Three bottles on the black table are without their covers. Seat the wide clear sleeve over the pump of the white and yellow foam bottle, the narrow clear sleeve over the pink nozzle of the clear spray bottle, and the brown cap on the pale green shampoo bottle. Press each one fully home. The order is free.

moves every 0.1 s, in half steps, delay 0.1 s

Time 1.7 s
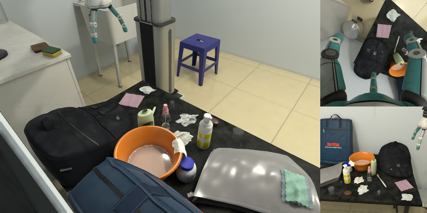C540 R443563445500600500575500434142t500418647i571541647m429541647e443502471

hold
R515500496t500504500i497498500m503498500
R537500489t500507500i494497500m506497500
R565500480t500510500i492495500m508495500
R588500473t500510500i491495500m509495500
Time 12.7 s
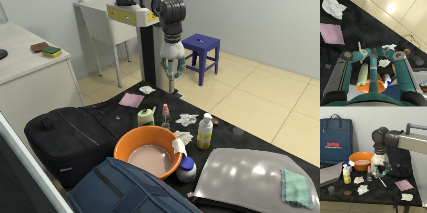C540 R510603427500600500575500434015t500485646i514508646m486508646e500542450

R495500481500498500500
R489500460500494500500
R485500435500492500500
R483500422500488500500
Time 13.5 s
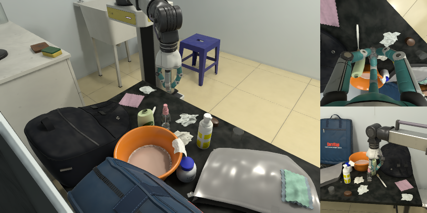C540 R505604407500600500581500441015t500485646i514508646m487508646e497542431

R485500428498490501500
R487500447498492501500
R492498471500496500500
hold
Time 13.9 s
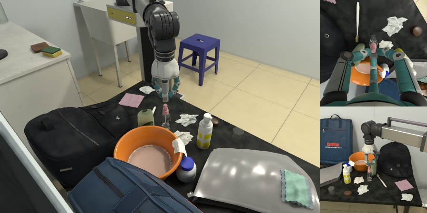C540 R502604392500600500585500447015t500485646i514508646m487508646e495542416

hold
hold
hold
R500500500
hold
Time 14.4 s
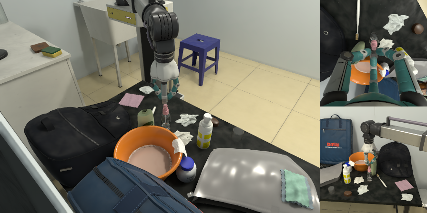C540 R502604390500600500585500448015t500485646i514508646m487508646e494542415

Ri483488489
hold
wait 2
R500502500
hold
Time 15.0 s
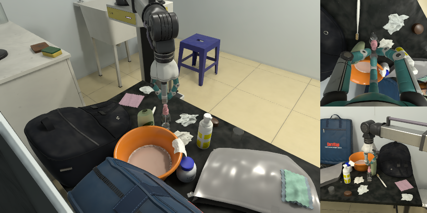C540 R502604390500600500585500448015t500485646i514507646m487508646e494542415

R500504500
R500504500
R500506500
R500506500
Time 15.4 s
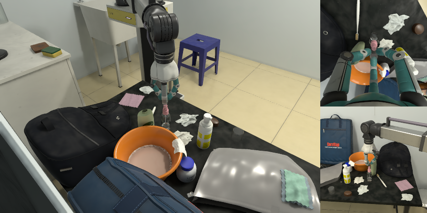C540 R502604390500600500585500448015t500485646i514507646m487508646e494543415

R498506501
R498506501
R500508500
R500510500
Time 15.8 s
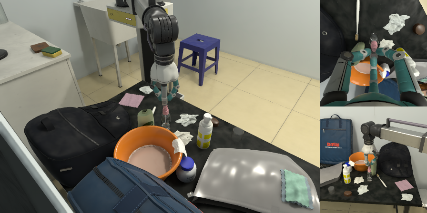C540 R502606390500600500585500448015t500485646i514507646m487508646e494544415

R500510500
R500510500
R500510500
R500512500
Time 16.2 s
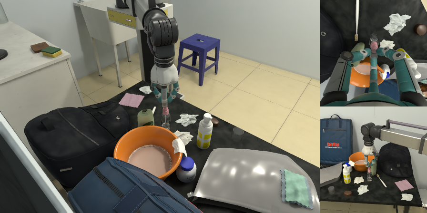C540 R502608390500600500585500448015t500485646i514507646m487508646e494546415

R500510500
R500510500
R500510500
R500512500
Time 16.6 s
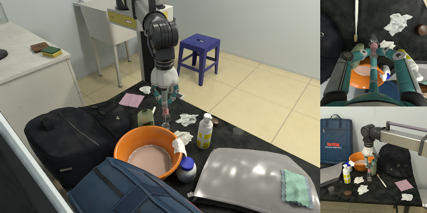C540 R502610390500600500585500448015t500485646i514507646m487508646e494548415

R500510500
R500510500
R500510500
R498510501
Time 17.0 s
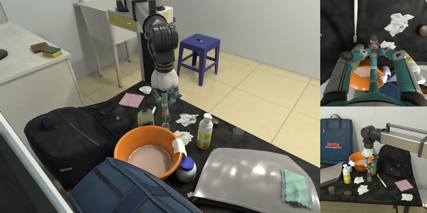C540 R502612390500600500585500448015t500485646i514507646m487508646e494550415

R498508501
R500508500
R500500497
hold
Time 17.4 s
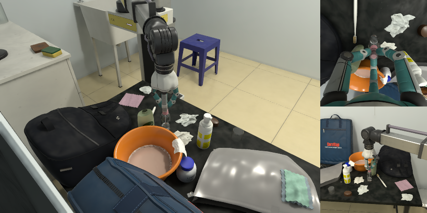C540 R502614391500600500585500448014t500485646i514507645m487508645e494552415

R499498498i481490489m518489489
hold
hold
hold
